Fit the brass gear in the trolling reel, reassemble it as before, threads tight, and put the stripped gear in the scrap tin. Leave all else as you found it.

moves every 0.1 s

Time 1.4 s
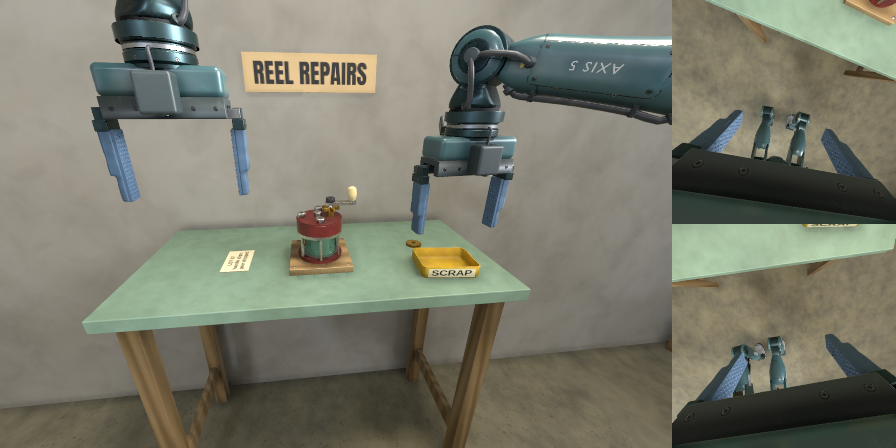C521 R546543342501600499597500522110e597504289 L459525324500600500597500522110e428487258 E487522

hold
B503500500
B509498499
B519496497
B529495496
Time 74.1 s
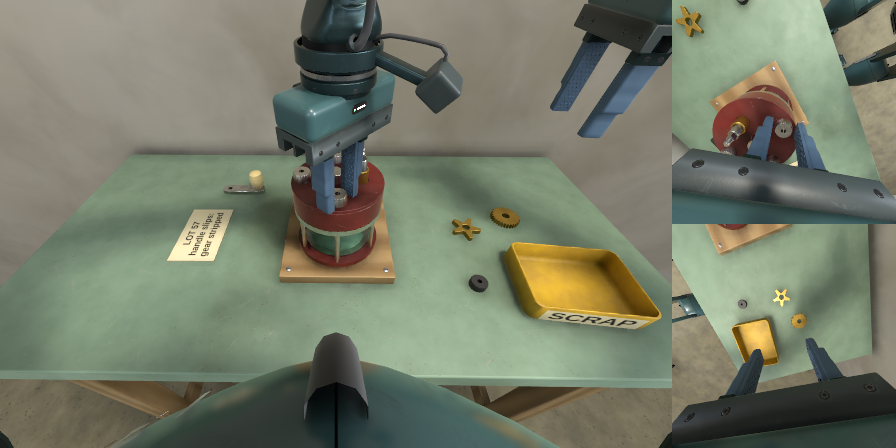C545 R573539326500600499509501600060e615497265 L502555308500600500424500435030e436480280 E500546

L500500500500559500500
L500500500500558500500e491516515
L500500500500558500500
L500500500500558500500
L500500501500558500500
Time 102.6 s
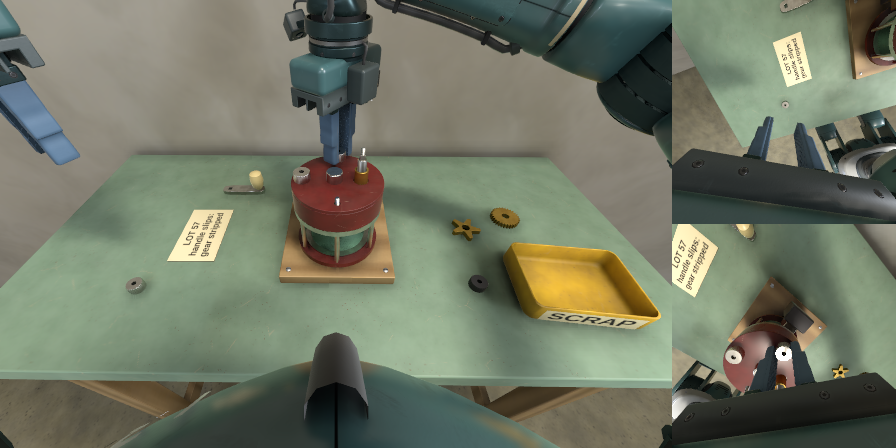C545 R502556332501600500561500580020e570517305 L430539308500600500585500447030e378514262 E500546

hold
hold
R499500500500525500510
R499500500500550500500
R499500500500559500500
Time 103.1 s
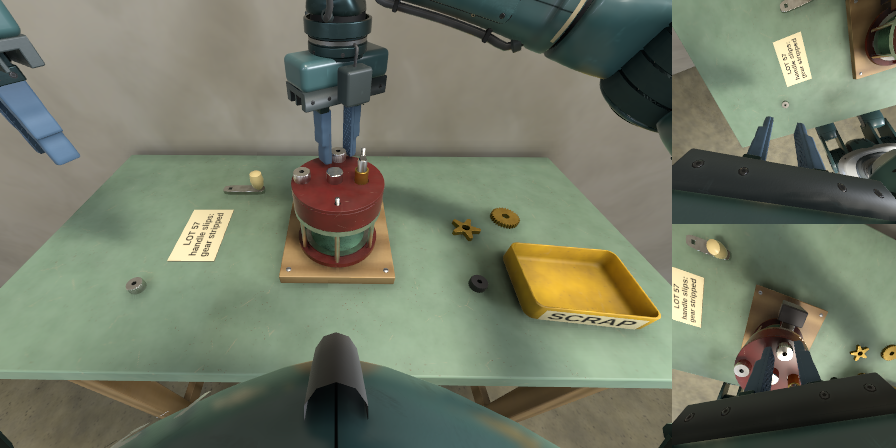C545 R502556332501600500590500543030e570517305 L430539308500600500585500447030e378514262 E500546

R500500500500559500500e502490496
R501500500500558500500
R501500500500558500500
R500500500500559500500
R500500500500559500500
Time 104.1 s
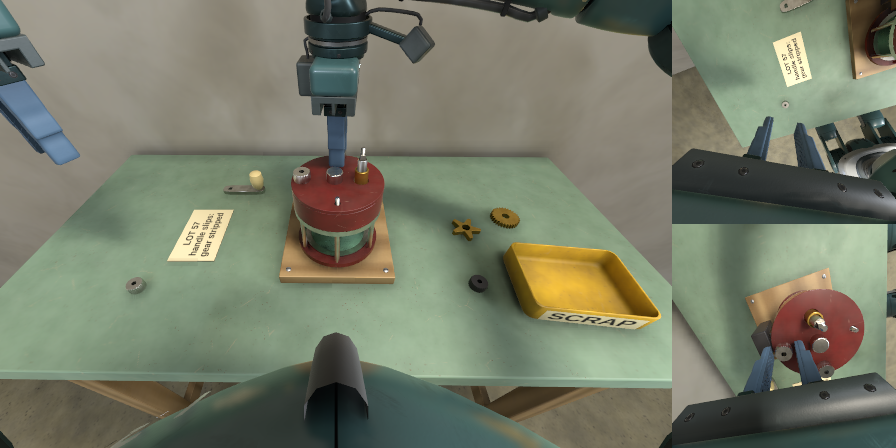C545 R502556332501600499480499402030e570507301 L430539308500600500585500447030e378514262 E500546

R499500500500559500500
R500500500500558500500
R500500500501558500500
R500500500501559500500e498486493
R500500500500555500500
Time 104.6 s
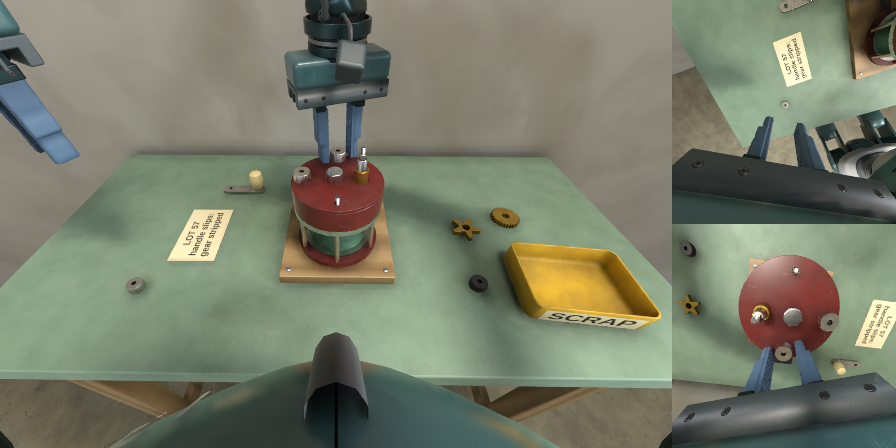C545 R502556332501600500403501475030e569500298 L430539308500600500585500447030e379514262 E500546

R500500500500533500500
R500500500500511500500
hold
hold
R500500500500477500470
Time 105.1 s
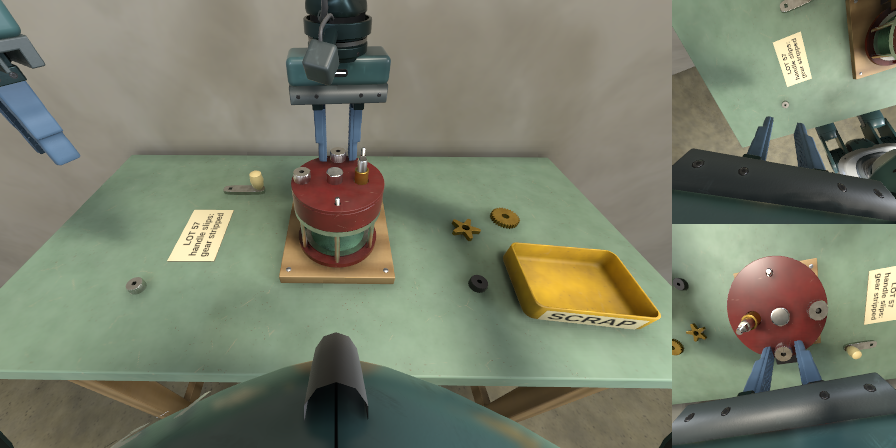C545 R502556332501600499401501489030e568499297 L430539308500600500585500447030e378514262 E500546

R501500500500453500500
R501500500500445500500
R500500500500445500500e502509505
R500500500500445500500
R500500500500445500500
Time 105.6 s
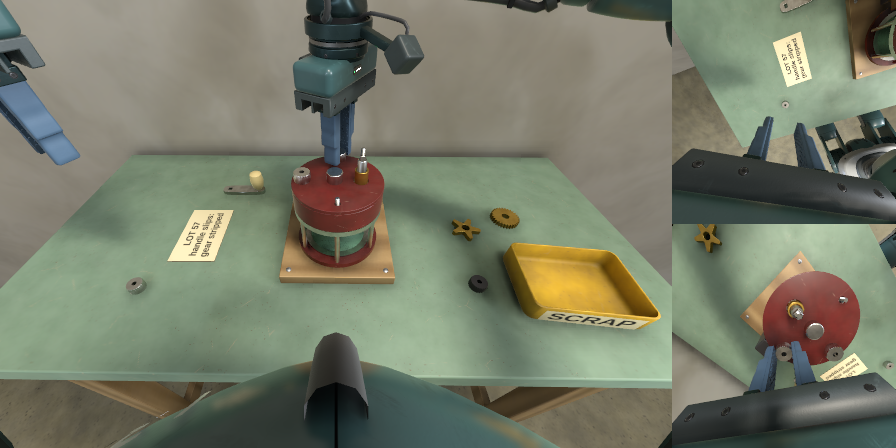C545 R502556332501600500458500409022e570504300 L430539308500600500585500447030e378514262 E500546

R500500500499445500500
R500500500499445500500
R500499500500445500500
R500499500500445500500e500506502
R500499500499445500500
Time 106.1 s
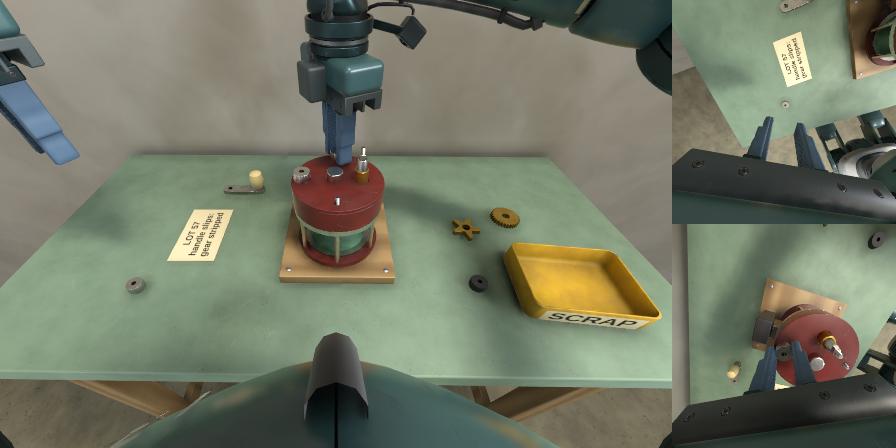C545 R502555332501600500558499418022e571509302 L430539308500600500585500447030e378514262 E500546

R500499500500445500500
R500498500500445500500
R500498500500445500500
R500497500500445500500
R500497500500445500500e499503502
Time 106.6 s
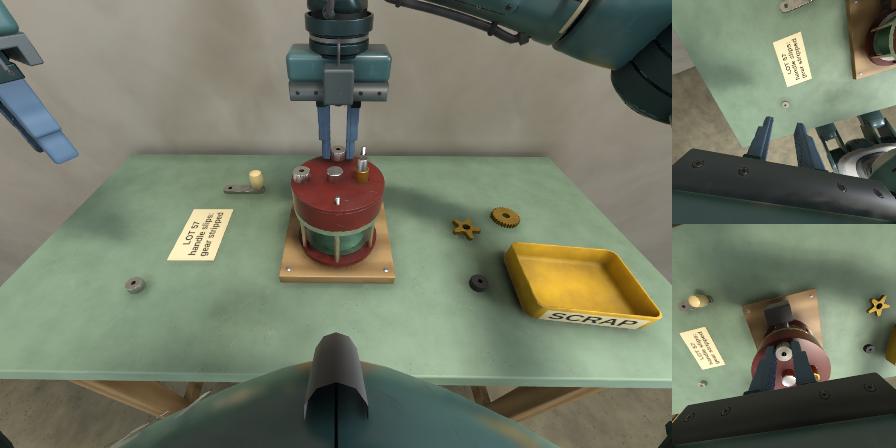C545 R502555332500600500600500499022e570514304 L430539308500600500585500447030e379514262 E500546

R500497500500444500500
R500500500500448499500
R500500500500468499500
hold
hold
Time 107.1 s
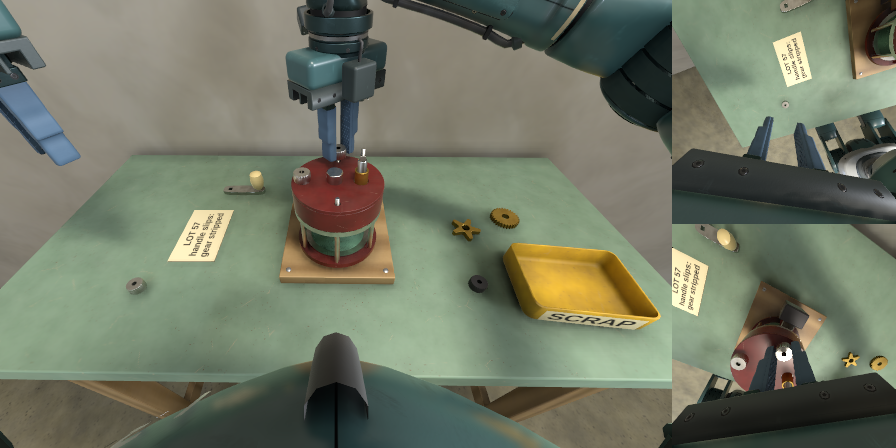C545 R502554332501600500577499564022e570516305 L430540308500600500585500447030e378514262 E500546

hold
R500493500 L517500504500502500500
R503485499500502500500 L537500508500505500500
R517478499500512500500e512479490 L553501511500508500500
R534475499500524500500e527473484 L561502512500509500500e536479534
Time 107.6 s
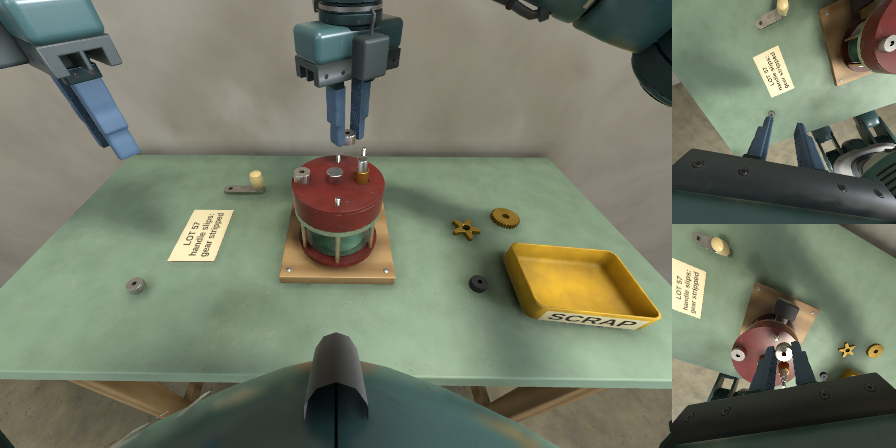C545 R507547332501600500584499554022e572512303 L448540312500600500580500440030e386509271 E500546

R549480498500537501500e541475478 L565503512500510500500e542480535
R559489497500547501500e549484475 L565504513501510500500e546484534
R563496497499551500500e550494475 L565507514501510499500e549489533
R564500497499552500500e547501474 L563509514500509499500e550493530
R563505498500551500500e545505473 L552513511500508500500e543498523
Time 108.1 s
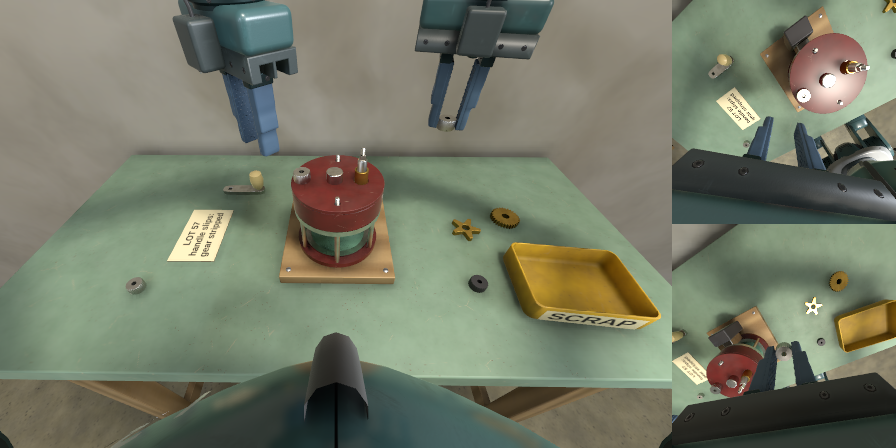C545 R537543330500600499597500476022e597505290 L480543318500600500569500427030e411501290 E500546

R563509497500551499500e542508471 L539516508501506500500e532503517
R562513497500552499500e538511471 L521515505501503499500e516504509
R561518497500552500500e535514471 L506510502
R559523497500551500500e532517471 L500505500
R556528498500551500500e527519473
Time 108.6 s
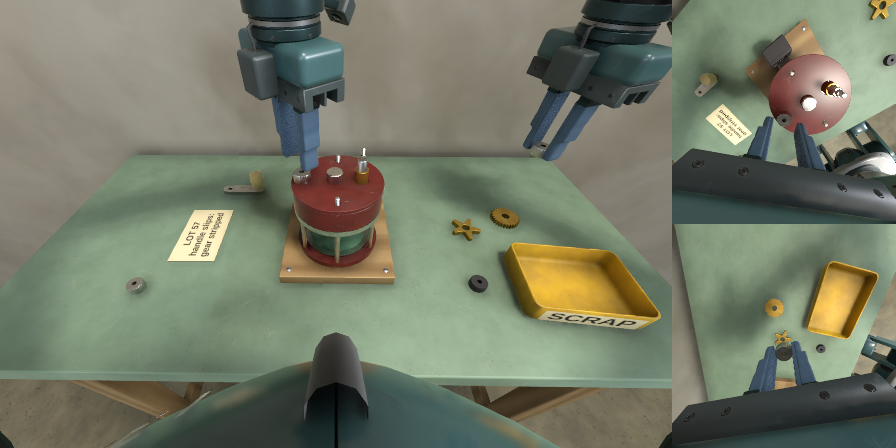C545 R574553329500600499524499403022e619512273 L490549320500600500564500424030e420502294 E500546

R552535498500552499500e523521476
R547541498500551499500e520522478
R538549498500551500500 L500500500
R529553499500550500500
R517548500500542500500
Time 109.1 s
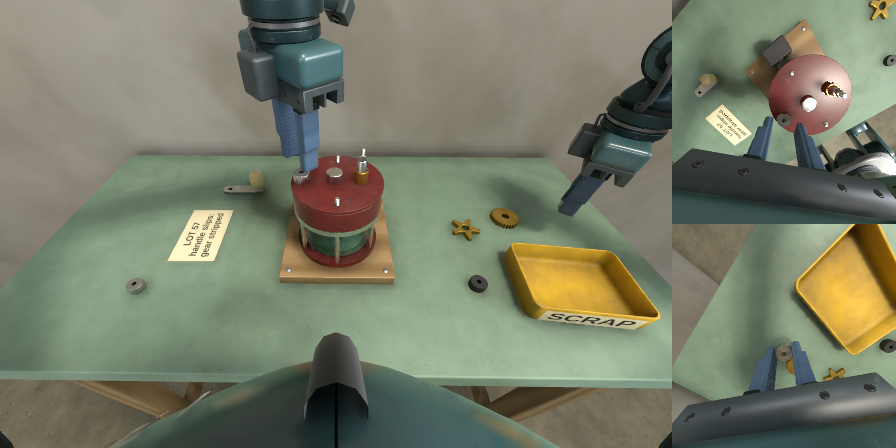C545 R595579328500600499434499425022e629525262 L490549320500600500565500424030e420502294 E500546

R507538500500531500500
R502524500500517499500
R501513500
R500509500
R500508500
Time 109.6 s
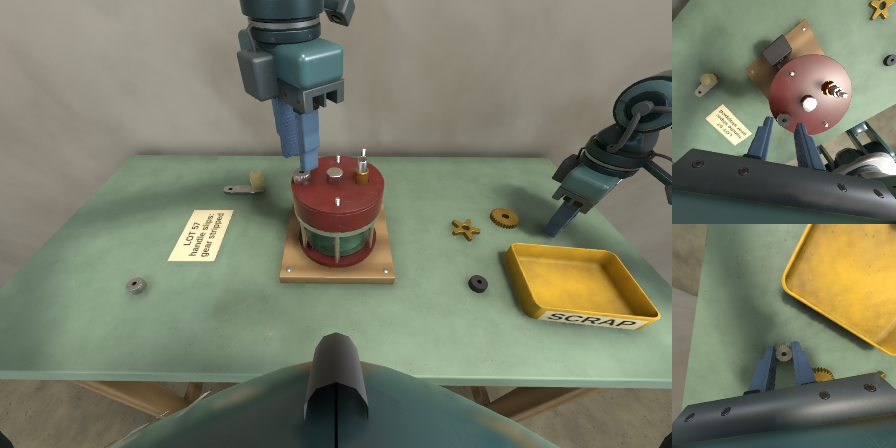C545 R596590328501600499420500441022e630528262 L490549320500600500564500424030e420502294 E500546

R500505500
hold
hold
L501509500
L501517500
L500516500
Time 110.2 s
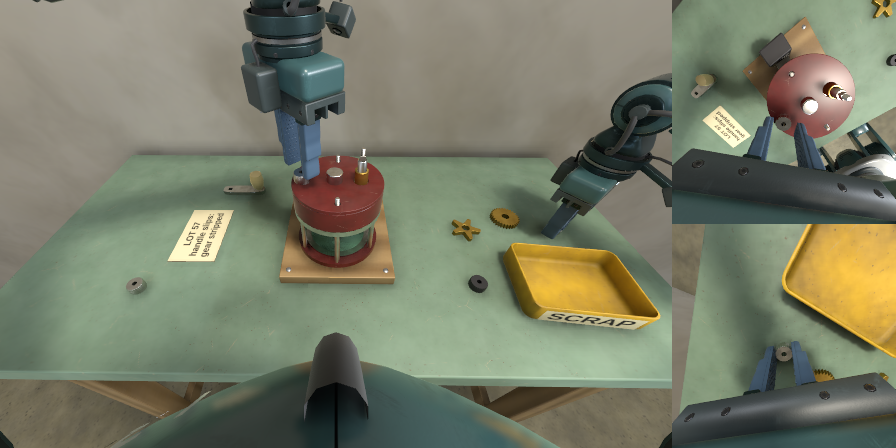C545 R596590328501600499420500441022e630529262 L491553320500600500564500423030e420504295 E500546

L500511500
L500506500
hold
hold
R500501500500500500512 L500500501500475500470
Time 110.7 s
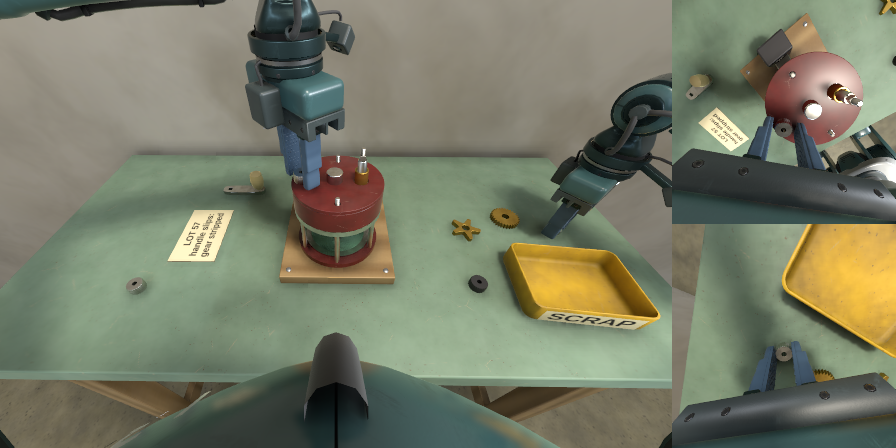C545 R596590328501600499420500441022e630529262 L491556320500600500564500424030e419505296 E500546

L500500501500451500500e502489494
L500499500500443500500
R499497500 L500499500500442500500e503485492
R499488500 L500499500500441500500
R500477499500499500500 L500499500500441500500e504484491
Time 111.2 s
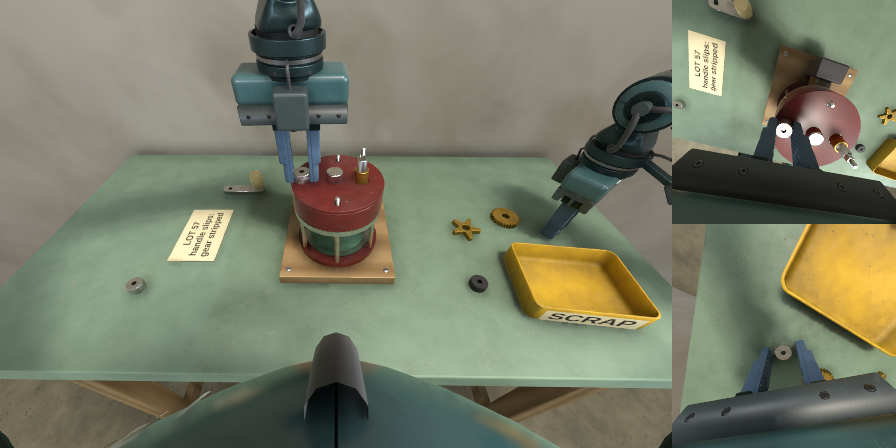C545 R596588328501600499420500441034e630528262 L490556320500600500599500516020e421498292 E500546

R500463500500493500500 L500499500500442499500
R498451500500486500500 L500499500500442499500e505484490
R494446500500479500500 L500499500500442500500
R491445499500473500500 L501499501500441500500
R486447499500471500500e490478508 L501499501500441500500e509483487
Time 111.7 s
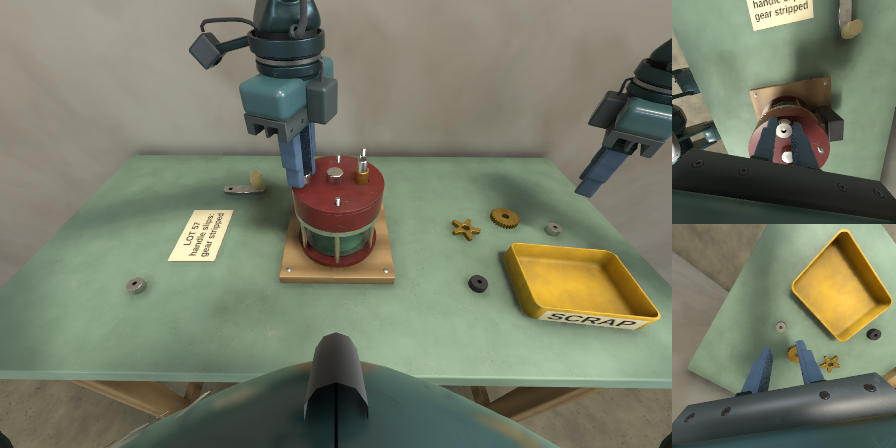C545 R594563328501600499442500419034e628522263 L490556320500600499529501596020e424490287 E500546

R480449499500471500500 L501499501501441500500
R472455497499470500500 L501499501501442500500
R466463497499471500500 L501499501500442500500e513483486
R468477498500477500500 L501499501500442500500
R474490498500483500500 L500499501501441500500e512487488
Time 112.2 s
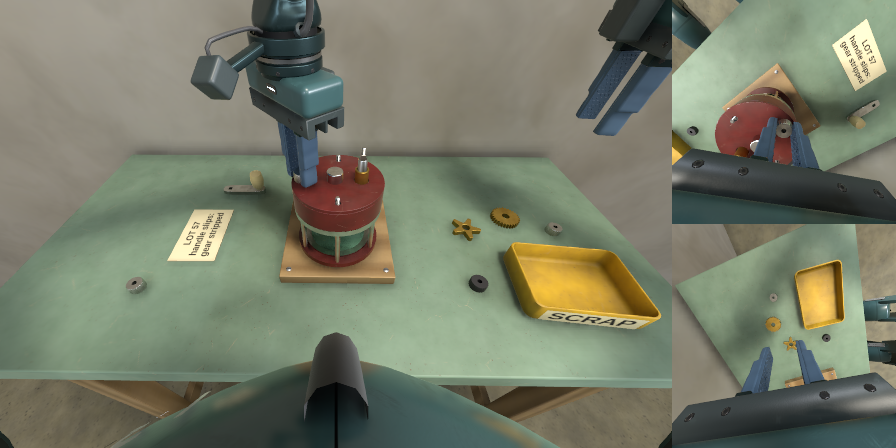C545 R579540327501600499490500400034e620510270 L490556320500600499427500569020e430481280 E500546

R486498499500490500500 L500499501500441500500e506494494
L500498502500442500500e503498498
R500501500 L500498502500442500500e501499500
L500498502500441500500e501499500
L500498502500441501500e500500500
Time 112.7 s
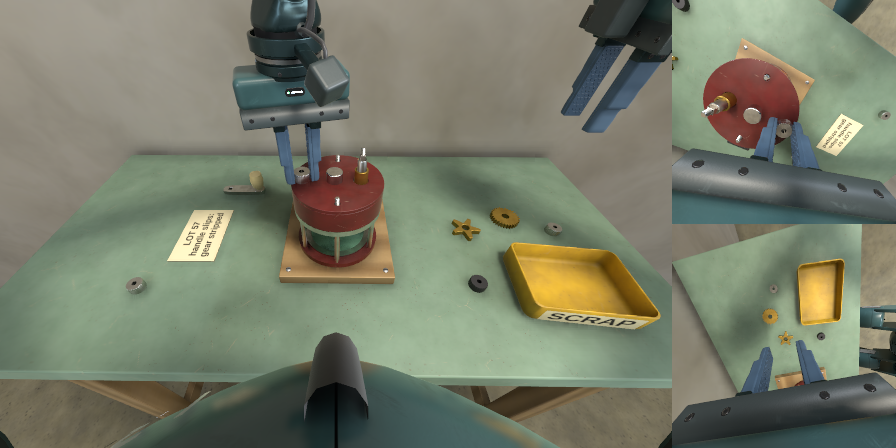C545 R575540326501600500499500400034e619509271 L490556320500600499406500465020e432479278 E500546

L499498502500442501500e500501501
L499498502501442500500e499501500
L499498502501442500500e499500500
L499498501500441501500e504496497
L499498501500445501500
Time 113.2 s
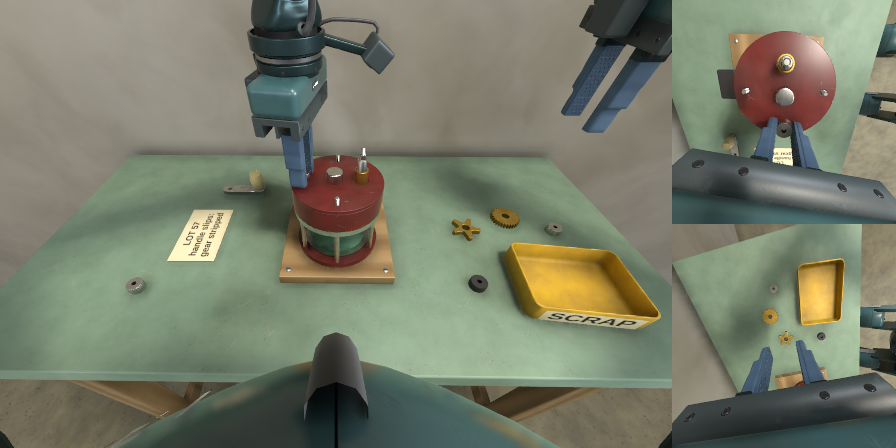C545 R575540326501600500499500400034e619509271 L491556320500600499490499400020e433478278 E500546

L499498501500466500500
hold
hold
hold
L500500500500500500500
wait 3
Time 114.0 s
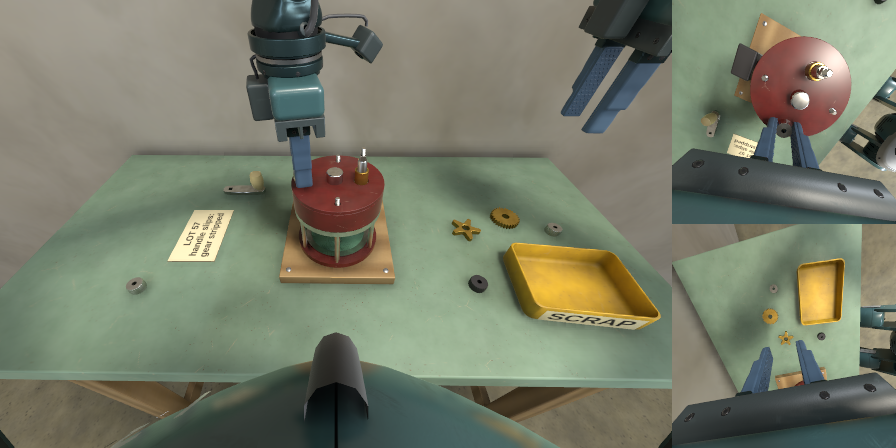C545 R575540326501600500499500400034e619510271 L491556320500600499521499402020e435477276 E500546

L499499501500525500510
L499499501500550500500
L500499501500558500500
L500500500501558500500
R500500500 L500500500501559500500
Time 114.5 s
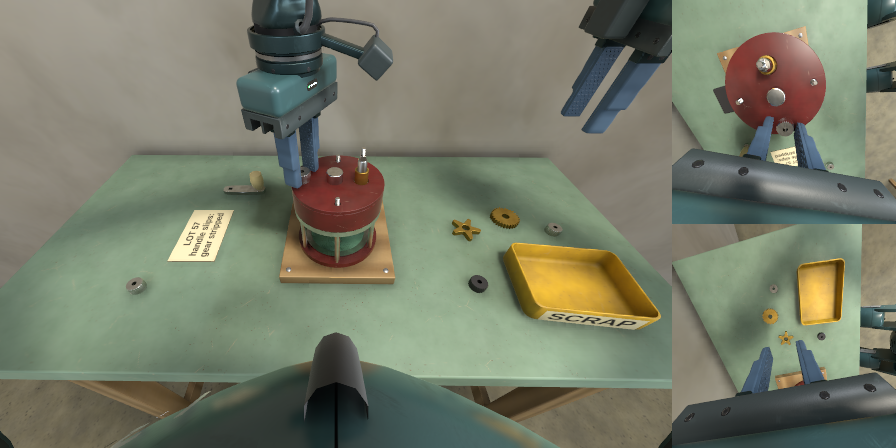C545 R575540326501600500499500400034e619510271 L490556321500600500443500418030e428483282 E500546

L500501500500559501500e490515512
L500501500500558501500
L500500500500558500500
L500500500500558500500
L500500500500558500500e494514509
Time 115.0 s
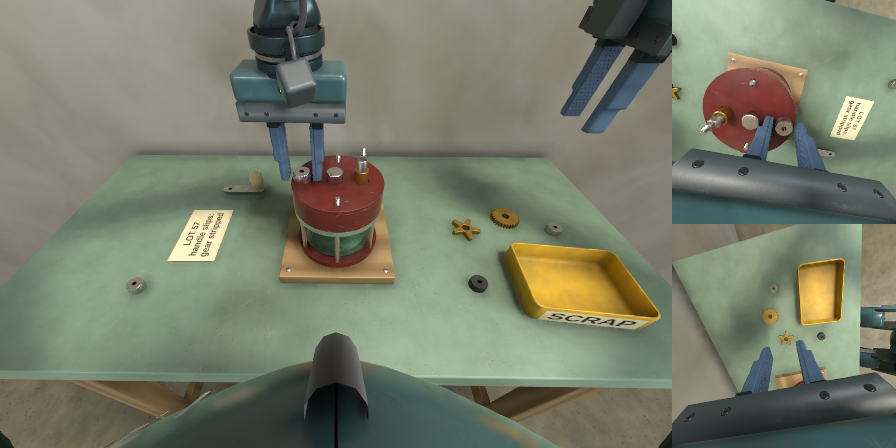C545 R575540326501600500499500400034e619509271 L490556321500600500401500515030e423492289 E500546

L501500500500559500500
L500500499500559500500
L500500500500558500500
L500500500500558500500e497512507
L500501500500558500500
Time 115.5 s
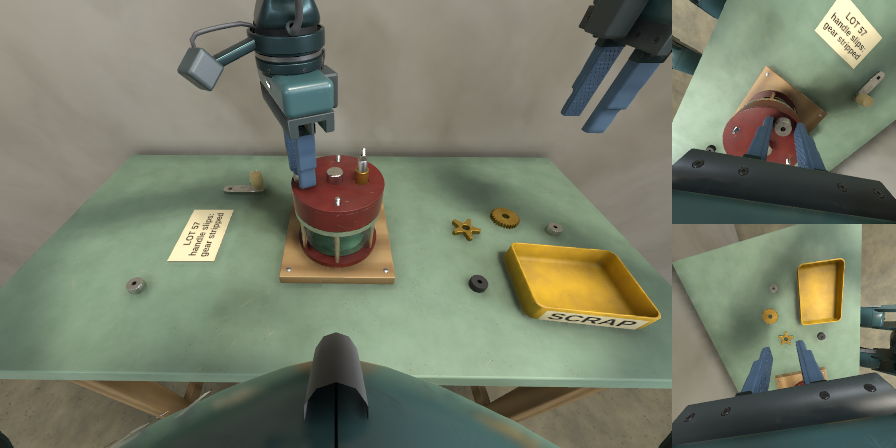C545 R575540326501600500499500400034e619509271 L491555321500600500470500595030e420500293 E500546

L500501500500558501500
L500500500500558500500
L500500500500559500500e499511505
L500500500500558500500
L500500500500558500500
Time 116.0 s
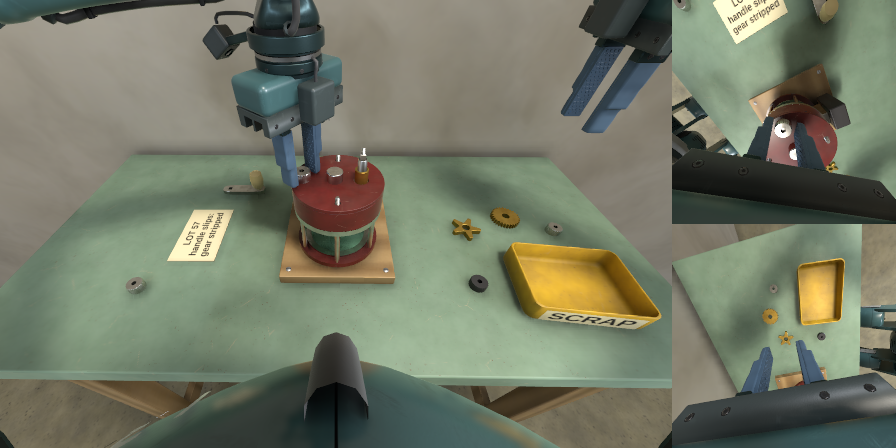C545 R575540326501600500499500400034e619509271 L491555321500600500572500569030e419507297 E500546

L500500500500559501500
L500500500500559501500e501509505
L500500500500558500500
L500500500500558500500
L500501500500559500500
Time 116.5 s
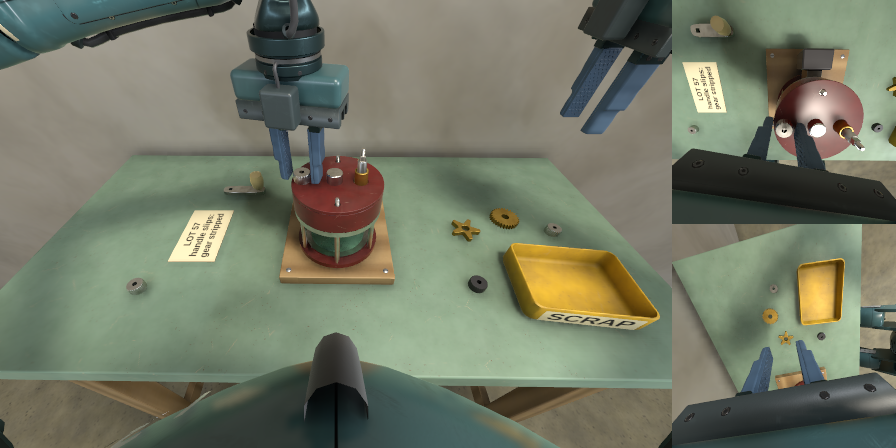C545 R575540326501600500499500400034e619510271 L490556321500600500594500466030e419515300 E500546

L500500500500555500500e501508503
L500500500500534500500
hold
hold
hold
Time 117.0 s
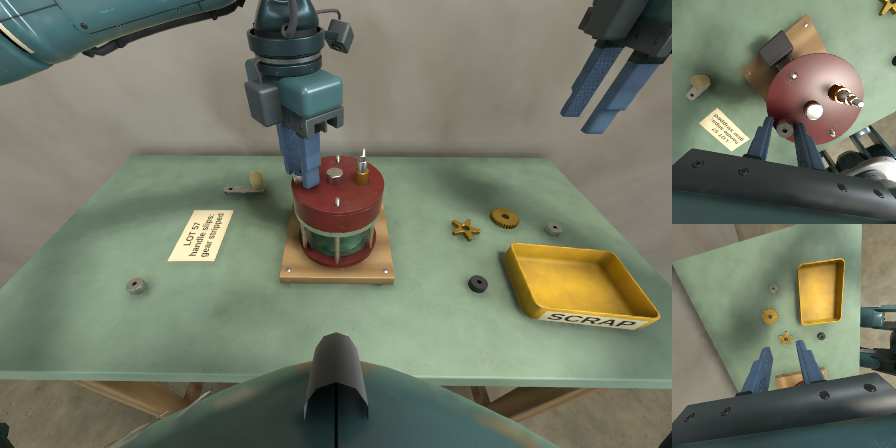C545 R575540326501600499499500400034e619510271 L490556321500600500564500424030e419517301 E500546

L500500499500475500470
L500500499500451500500
L500499499500442500500e500487495
L500500500500442500500
L500499500500441500500
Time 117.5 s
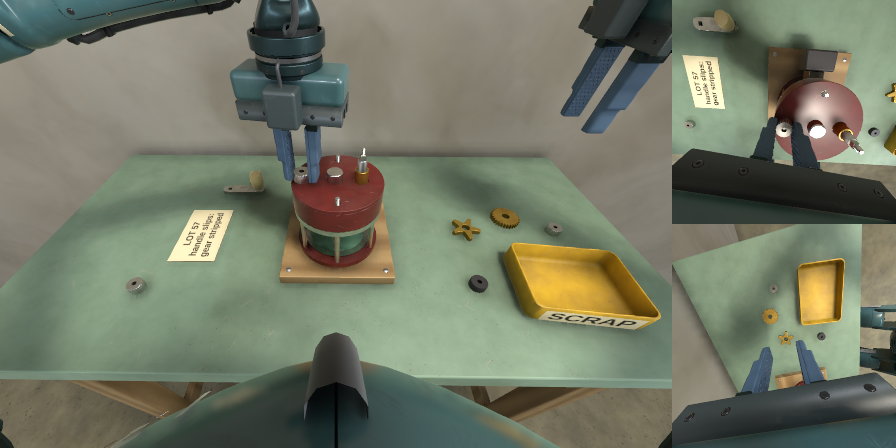C545 R575540326501600499499499400034e619509271 L491556320500600500600500494021e419512299 E500546

L500499500500441500500
L500499500500442500500e500486494
L500499500500442500500
L500499500500441500500
L500499500500441500500e501487493
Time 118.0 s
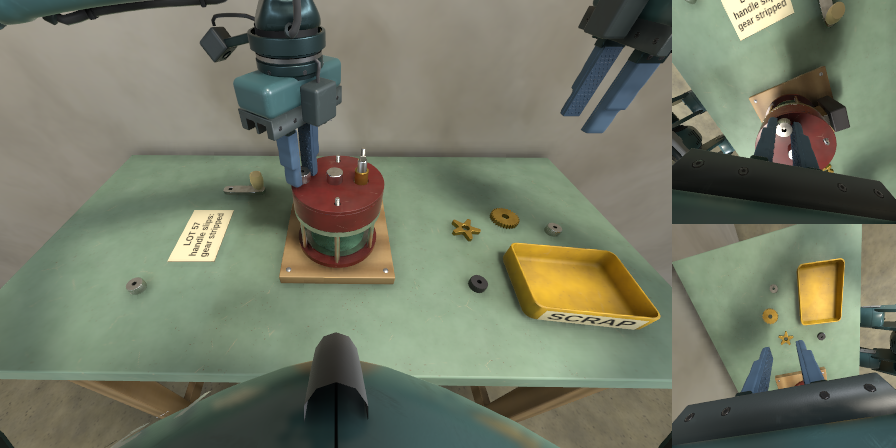C545 R575540326501600500499500400034e619509271 L491556320500600500550500587020e419506296 E500546

L500499500500442500500
L500499500500442500500
L500499500500441500500e502484492
L500499500500441500500
L500499500500442500500
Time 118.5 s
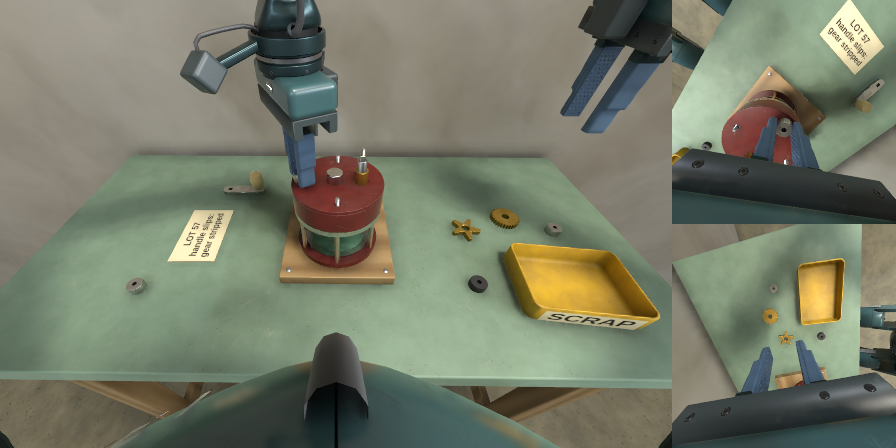C545 R575540326501600500499500400034e619510271 L490556320500600500444500583020e421498292 E500546

L500499500500442500500
L500499500500442500500e506483489
L500499500500441500500
L501499500501441500500
L501499500501442500500
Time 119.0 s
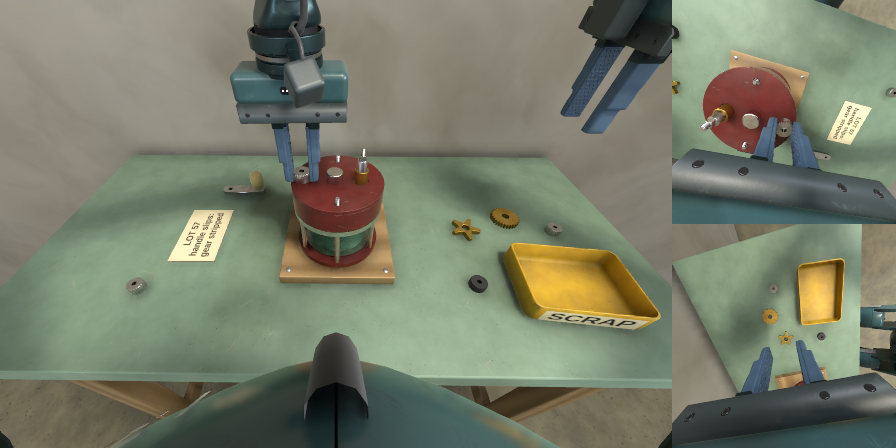C545 R575540326501600499499499400034e619510271 L490556320500600500401500486020e424490287 E500546

L500499500500442500500e510482487
L500499500500442500500
L500499500500442500500
L501499500500441500500
L501499500500441500500
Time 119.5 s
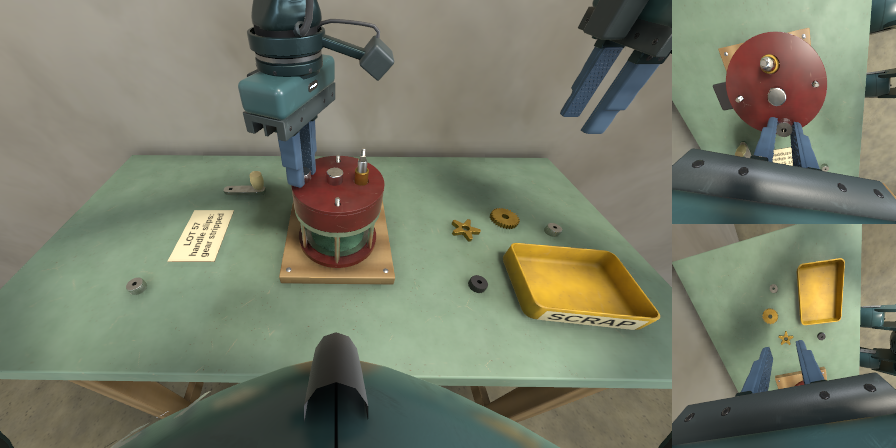C545 R575540326501600500499500400034e619510271 L490556320500600500468500405020e430481280 E500546

L501499500500446500500
L500499500500467500500
L500499500500488500500
hold
hold
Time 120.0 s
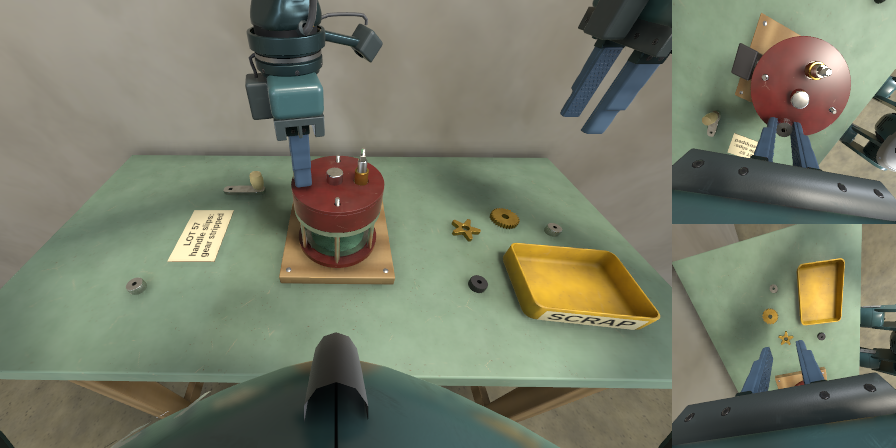C545 R575540326501600499499500400034e619510271 L490556320500600500520500402020e434477276 E500546

hold
hold
L501498500
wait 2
L501498500500525500510
L501498500500550500500e488511511
L500498500500559500500
L499501499500558500500
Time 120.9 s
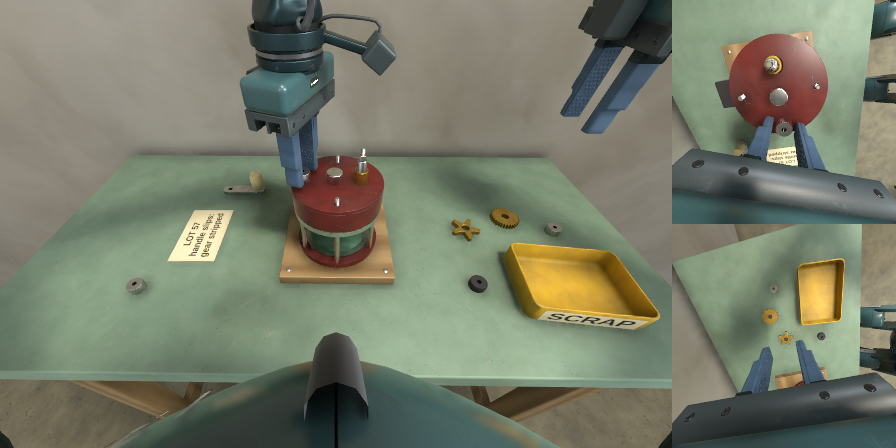C545 R575540326501600500499500400034e619510271 L491555320500600500452500412030e430481280 E500546

L499501500500558500500
L500501500500559501500
L500500500500558500500
L500500500500558500500e492514510
L500500500500558500500
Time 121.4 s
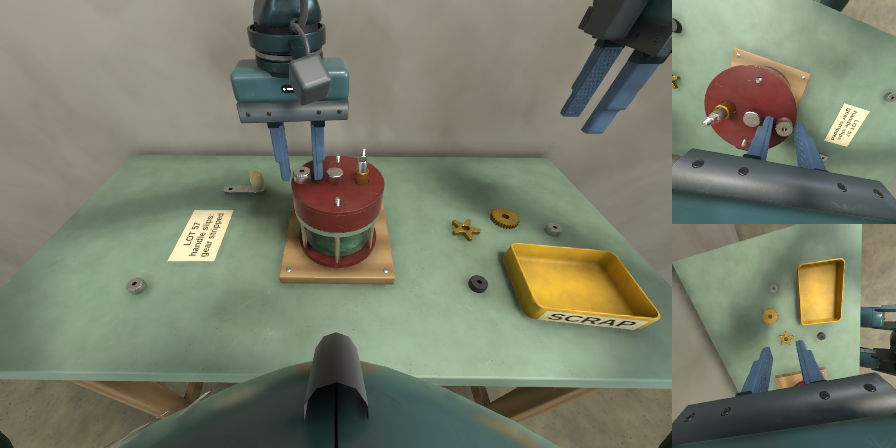C545 R575540326501600500499500400034e619510271 L491555320500600500400500504030e424491287 E500546

L500500500500558500500
L500501500500558500500
L500501500500559500500e496514508
L500500500500559500500
L500500500500558500500
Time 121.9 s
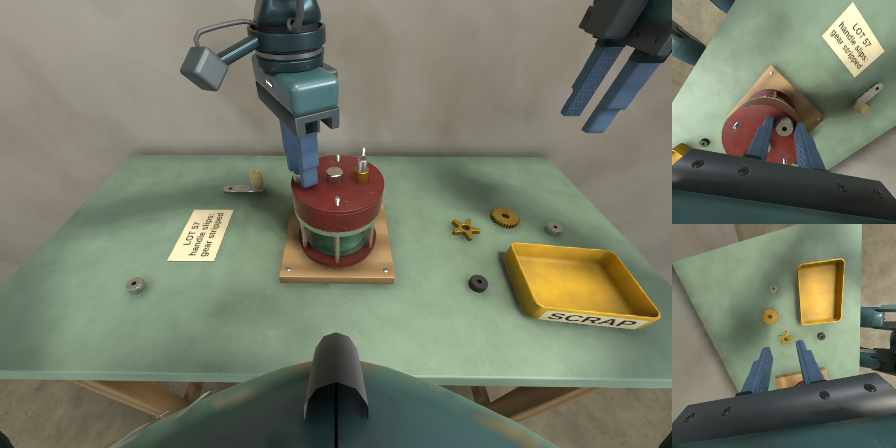C545 R575540326501600500499500400034e619509271 L491555320500600500460500591030e421499293 E500546

L500500500500558500500
L500500500500558500500e498512506
L500500500500559500500
L500500500500559500500
L500500500500558500500e499511506
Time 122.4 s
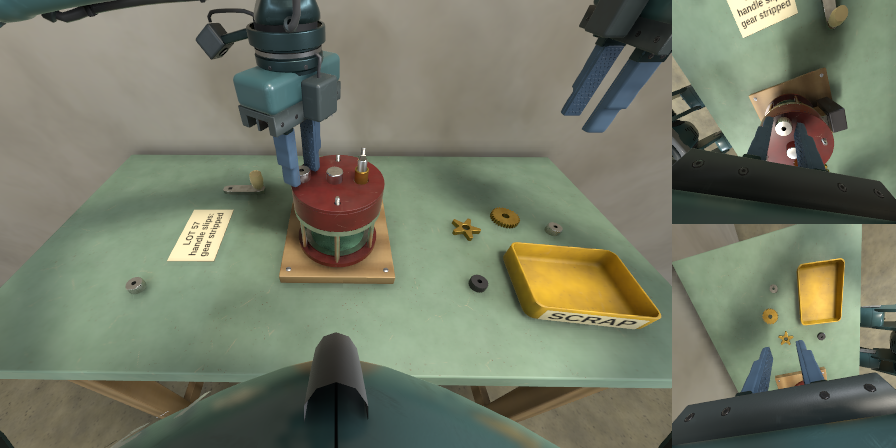C545 R575540326501600500499500400034e619509271 L491555320500600500564500577030e419507297 E500546

L500500500500558500500
L500501500500558500500
L500501500500559501500
L500500500500559501500e501510504
L500500499500558500500
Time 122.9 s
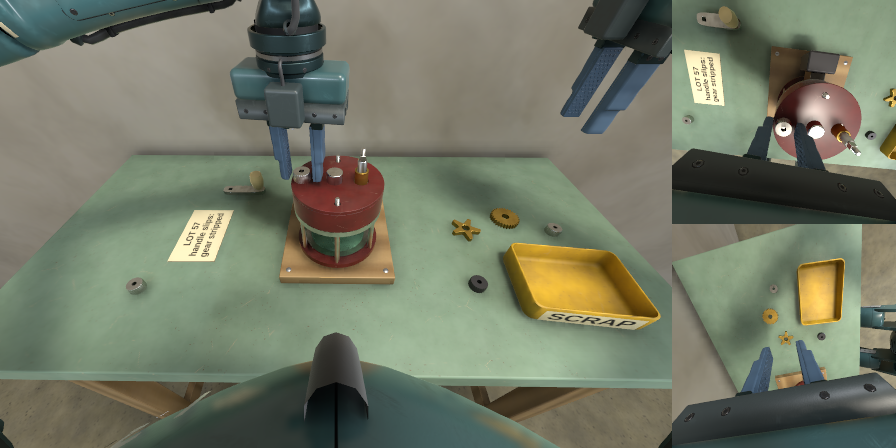C545 R575540326501600499499499400034e619509271 L491555320500600500597500477030e420513300 E500546

L500500500500558500500
L500500500500554500500e501507503
L500500500500534500500
L500500500500512500500
L500500500500502500500
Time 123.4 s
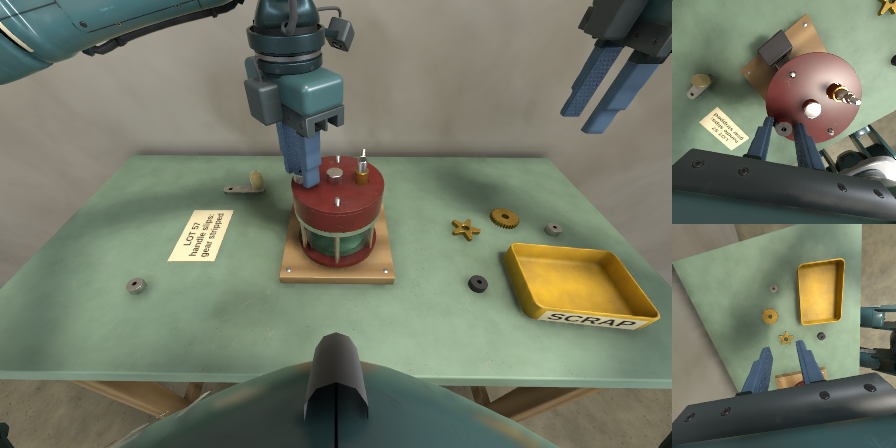C545 R575540326501600500499500400034e619510271 L491555320500600500564500423030e420517301 E500546

hold
L500500500500496500470
L500500500500475500500
L500500500500453500500
L501500500500443500500
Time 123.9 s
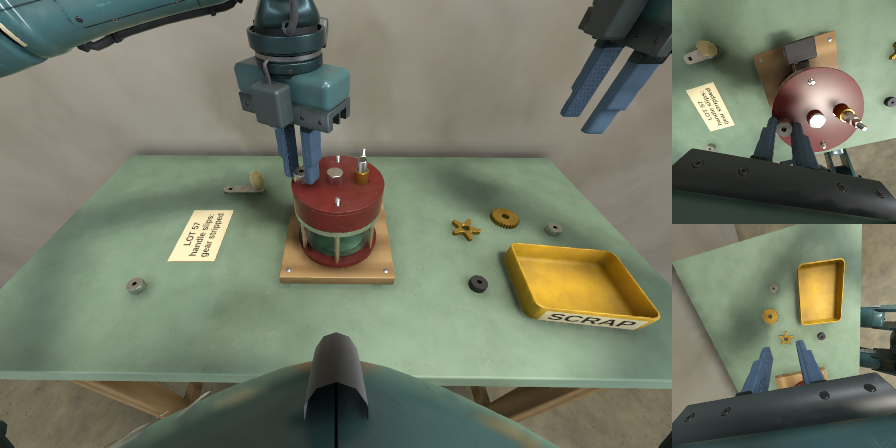C545 R575540326501600500499500400034e619510271 L491555320500600500592500462021e420515300 E500546

L501500500500441500500e499488495
L501500500500442500500
L501500500500442500500
L501500500500441500500e500487494
L501500500500442500500
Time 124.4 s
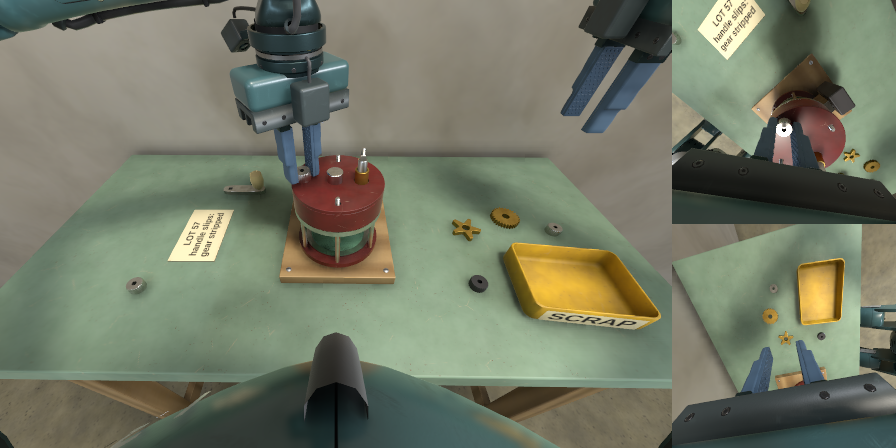C545 R575540326501600500499500400034e619509271 L491555320500600500575500566020e420509298 E500546

L501500500500442500500
L501500500500441500500e500486493
L501500500500441500500
L501500500501442500500
L501500500501442500500
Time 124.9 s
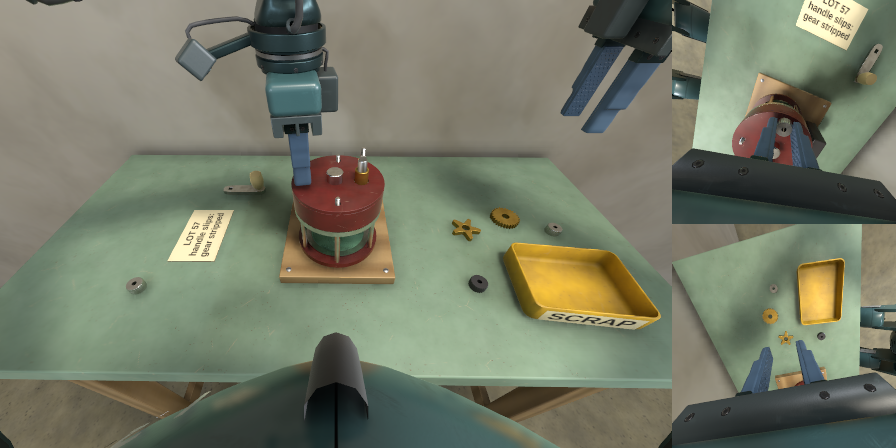C545 R575540326501600500499500400034e619509271 L491555320500600500474500597020e420502294 E500546

L501500500500442500500e503484491
L501500500500442500500
L501500500501441500500
L501500500501441500500
L501500500500442500500e506484489
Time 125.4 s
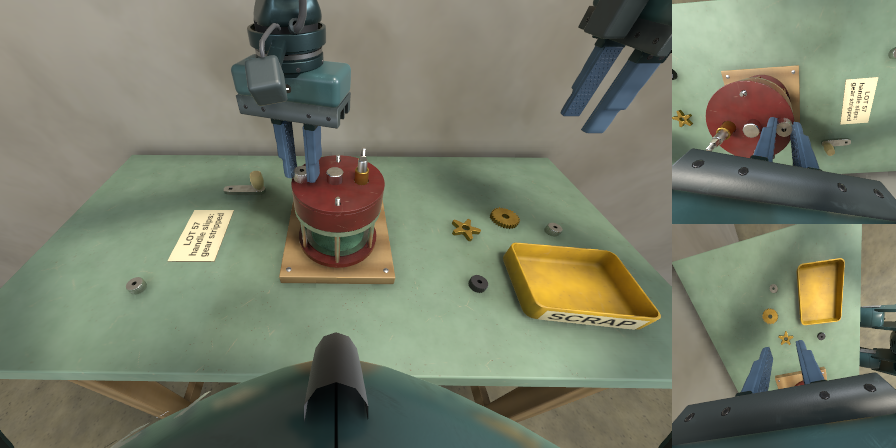C545 R575540326501600500499500400034e619509271 L491555320500600500402500520020e422494290 E500546

L501500500500442500500
L501500500500441500500
L501500500500441500500
L501500500501442500500e511482486
L501500500500442500500
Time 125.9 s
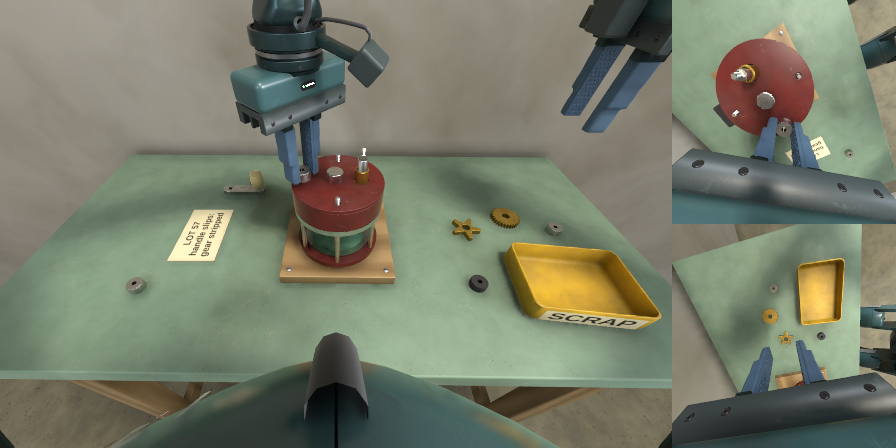C545 R575540326501600500499500400034e619509271 L491555320500600500439500421020e427485283 E500546

L501500500500442500500
L501500500500442500500
L501500500500446500500
L501500500501466500500
hold
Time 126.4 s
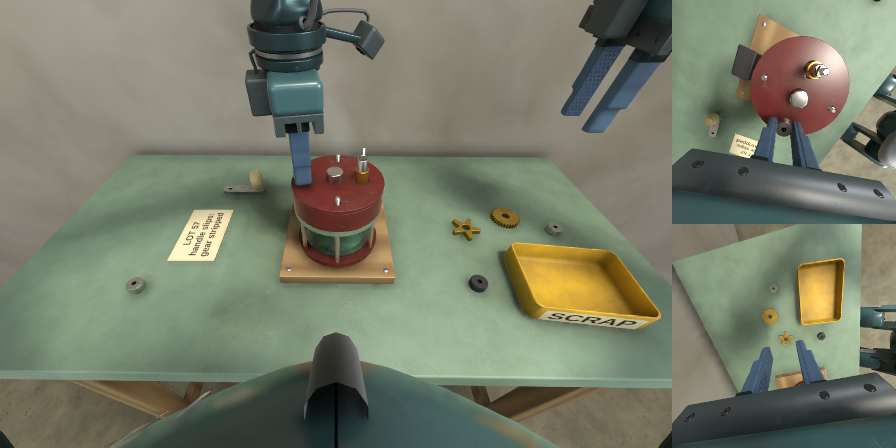C545 R575540326501600500499500400034e619509271 L490555320500600500519500402020e434478276 E500546

hold
L501500500500500500500
hold
L501500500500505500510
L501500500500526500500
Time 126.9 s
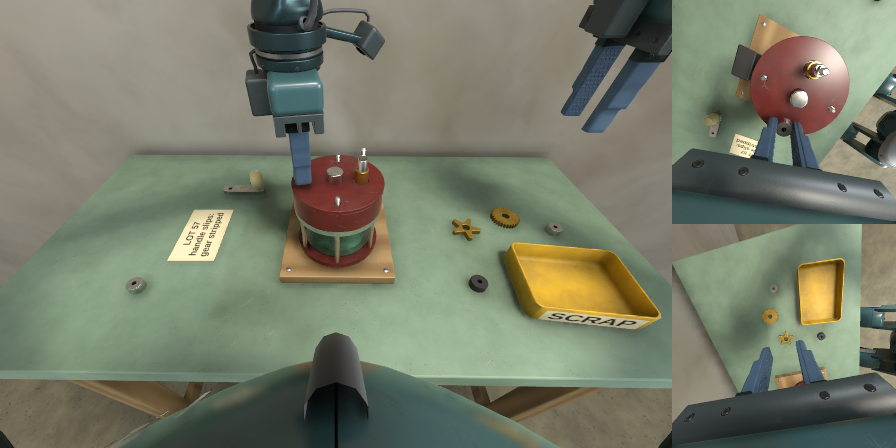C545 R575540326501600500499500400034e619509271 L491555320500600500513500401025e434478277 E500546

L501500500500547500500e488511511
L500501500500557500500
L499500499500558500500
L499500500500558500500
L500500500500558500500
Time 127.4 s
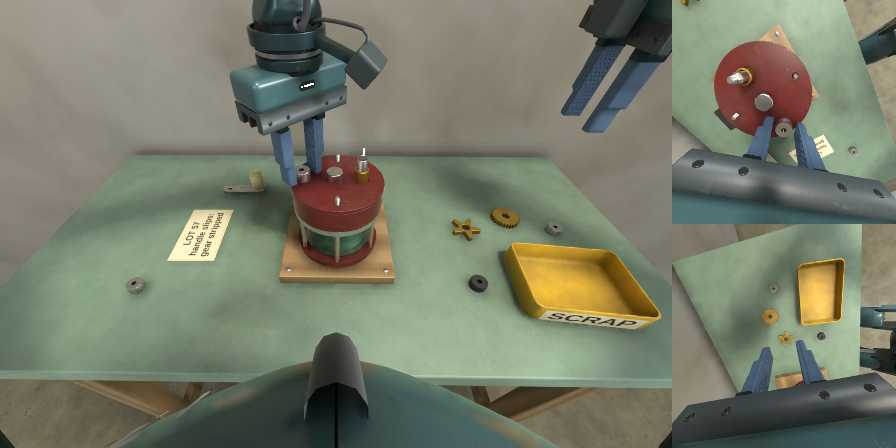C545 R575540326501600500499500400034e619509271 L491555320500600500419500441030e426486284 E500546

L500500500500558500500e492515512
L500500500500558500500
L500500500500558500500
L500501500500558500500
L500501500500558500500e496513508
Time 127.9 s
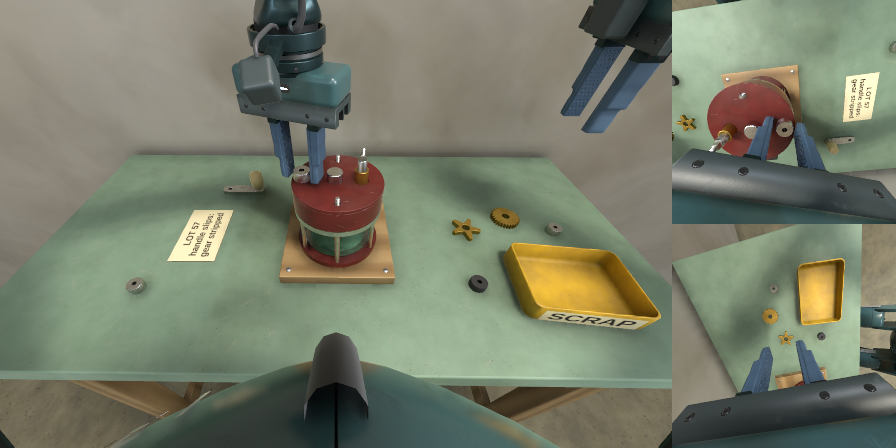C545 R575540326501600500499500400034e619509271 L491555320500600500411500546030e422495290 E500546

L500500500500558500500
L500499500500558500500
L500500500500558500500
L500501500500558500500e498512507
L500501500500558500500
